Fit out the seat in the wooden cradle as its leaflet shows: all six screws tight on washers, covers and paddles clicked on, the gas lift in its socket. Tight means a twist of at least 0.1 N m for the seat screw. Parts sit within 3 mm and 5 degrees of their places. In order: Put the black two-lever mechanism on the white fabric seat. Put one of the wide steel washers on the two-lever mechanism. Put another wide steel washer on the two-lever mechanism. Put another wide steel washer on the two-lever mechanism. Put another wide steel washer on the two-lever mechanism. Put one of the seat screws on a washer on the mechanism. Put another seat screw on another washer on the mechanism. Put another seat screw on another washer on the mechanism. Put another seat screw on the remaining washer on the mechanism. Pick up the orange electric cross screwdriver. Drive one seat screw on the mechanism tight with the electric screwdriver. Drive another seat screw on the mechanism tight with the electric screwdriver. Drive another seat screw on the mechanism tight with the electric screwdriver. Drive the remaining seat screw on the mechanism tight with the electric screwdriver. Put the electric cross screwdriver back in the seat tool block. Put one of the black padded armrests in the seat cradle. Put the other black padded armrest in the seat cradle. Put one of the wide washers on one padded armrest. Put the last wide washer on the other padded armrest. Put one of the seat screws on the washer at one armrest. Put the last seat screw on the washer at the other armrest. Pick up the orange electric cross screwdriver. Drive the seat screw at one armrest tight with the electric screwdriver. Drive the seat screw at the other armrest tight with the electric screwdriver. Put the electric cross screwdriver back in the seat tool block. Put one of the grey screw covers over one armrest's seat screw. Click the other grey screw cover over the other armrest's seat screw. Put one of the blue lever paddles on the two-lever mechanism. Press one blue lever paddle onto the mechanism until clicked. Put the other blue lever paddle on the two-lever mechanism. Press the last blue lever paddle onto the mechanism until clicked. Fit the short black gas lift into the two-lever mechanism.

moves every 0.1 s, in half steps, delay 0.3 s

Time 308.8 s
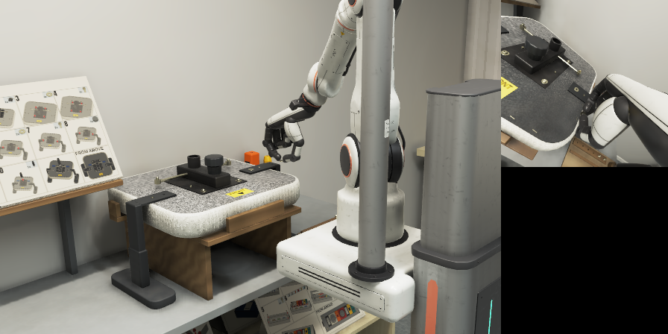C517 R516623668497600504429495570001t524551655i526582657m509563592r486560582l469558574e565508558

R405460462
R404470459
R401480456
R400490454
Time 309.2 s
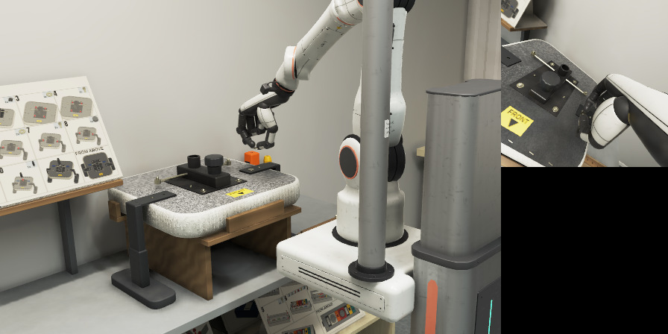C517 R497612660498600504429495570001t524551655i526582657m509563592r486560582l469558574e569509554

R403504450
R404516449
R408526447
R411534446
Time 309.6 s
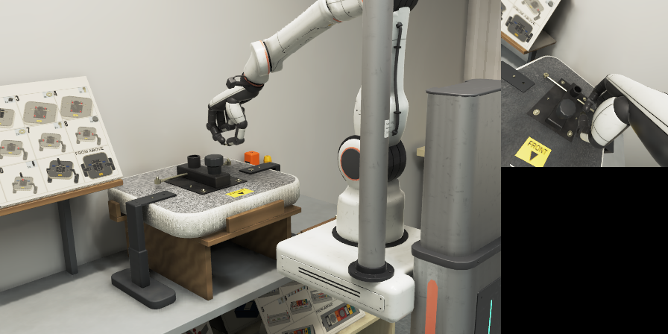C517 R478608652498600504429496571001t524551655i526582657m509563592r486560582l469558574e569508556

R415542444
R419546445
R428546449
R438540456
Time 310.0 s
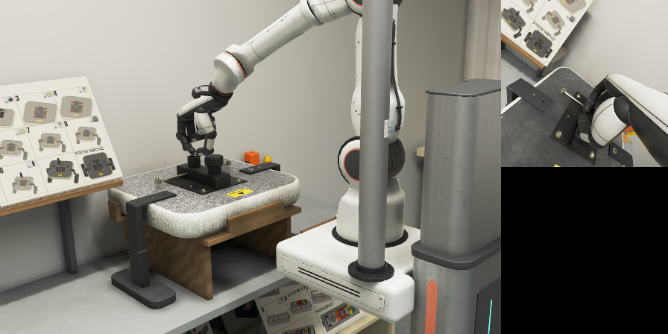C517 R456614639498600504429496571001t524551655i526582657m509563592r486560582l469558574e560508565

R458530470
R476518483
R493508493
hold
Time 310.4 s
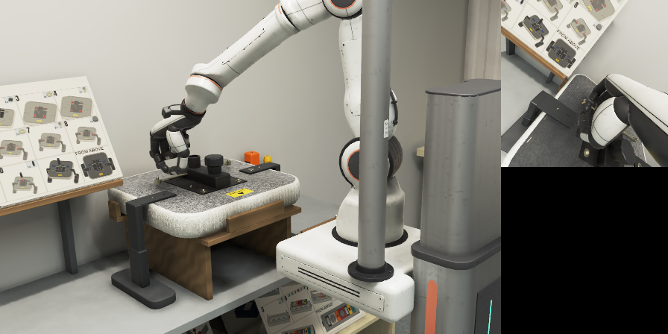C517 R440623628498600504429495571001t524551655i526582657m509563592r486560582l469558574e550510569

R504500501
hold
hold
hold
